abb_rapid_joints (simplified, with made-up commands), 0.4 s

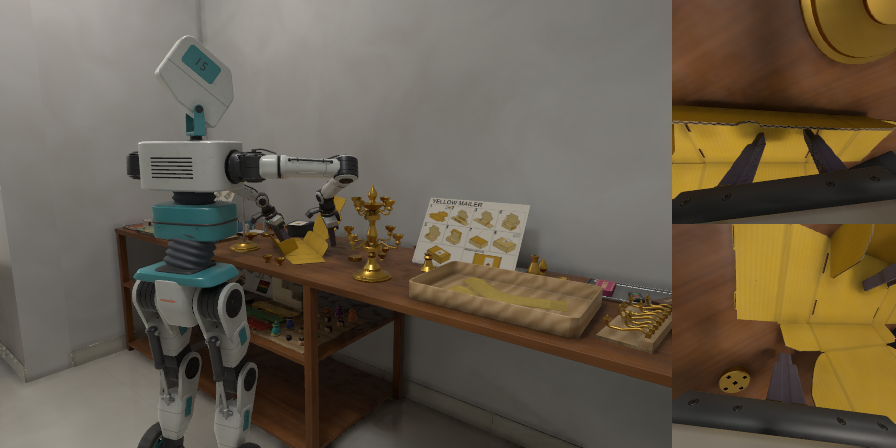R joints 88 65 -112 104 62 -46 108, 537 -339 64, 47 4 -88, 72 56 41, 0. L joints 85 -3 -123 52 96 -34 22, 631 -67 19, 38 -29 -88, 61 79 0, 69. Torso joints 397. Base. Camera -1238 -996 483, 93 33 -17, 34 -94 0
T_ROB_R: MoveAbsJ [88.4,65.2,-112.3,104.1,61.5,-46.0,108.2], v10, fine, tool0;
T_ROB_R: g_MoveTo 0.0;
T_ROB_L: MoveAbsJ [84.7,-3.2,-122.8,51.5,95.7,-34.4,22.1], v10, fine, tool0;
T_ROB_L: g_MoveTo 69.3;
Set_torso [396.9];
Set_base [0.0,0.0,0.0];

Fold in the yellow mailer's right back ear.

T_ROB_R: MoveAbsJ [83.1,59.8,-112.1,96.6,59.5,-41.6,109.8], v150, fine, tool0;
T_ROB_L: MoveAbsJ [82.9,-4.0,-122.7,49.1,96.3,-34.5,20.2], v30, fine, tool0;
Set_base [-0.1,0.1,0.0];
